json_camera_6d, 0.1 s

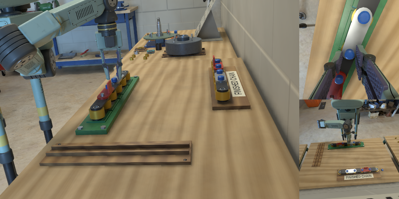R -127 -91 1157, 9 94 33, 98 -15 16, 27. Base. Camera 380, -9 -94 -33
{"arm": {"position": [-0.127, -0.091, 1.157], "rotation": [-0.197, -0.310, 0.930, 0.976, -0.148, 0.157], "gripper": 0.027}, "base": [0.000, 0.000, 0.000]}

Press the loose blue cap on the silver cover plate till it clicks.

{"arm": {"position": [-0.127, -0.082, 1.160], "rotation": [-0.197, -0.310, 0.930, 0.977, -0.147, 0.158], "gripper": 0.027}, "base": [0.000, 0.000, 0.000]}
